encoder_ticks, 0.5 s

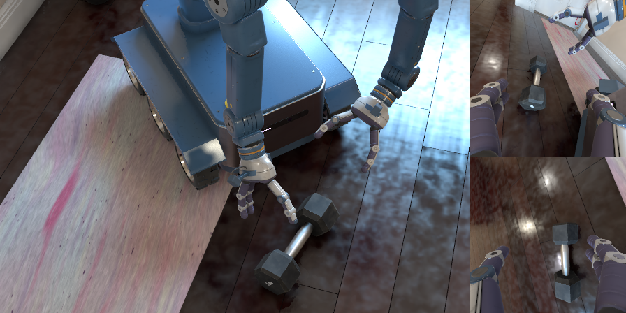R joints 109 -16 108 14 34 158, 549 -171 242, 56 -6 -83, -76 -43 -48, 123, tips 0 -71 145, 12 70 147, -12 70 147. L joints 93 9 95 -79 62 109, 473 79 236, 27 -84 -48, -81 -46 35, 124, tips 0 71 146, 12 -70 147, -12 -70 147. Torso joints 228. Camera 1329 -561 1575, -57 24 -79, 45 89 -6
3283,1870,3274,2210,2429,3840,123,0,-71,145,12,70,147,-12,70,147,3101,2150,3134,1148,2755,3290,124,0,71,146,12,-70,147,-12,-70,147,228

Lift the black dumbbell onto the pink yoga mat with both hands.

3279,1871,3272,2211,2430,3838,123,0,-71,146,12,70,147,-12,70,147,3096,2149,3129,1148,2755,3291,124,0,71,146,12,-70,147,-12,-70,147,206
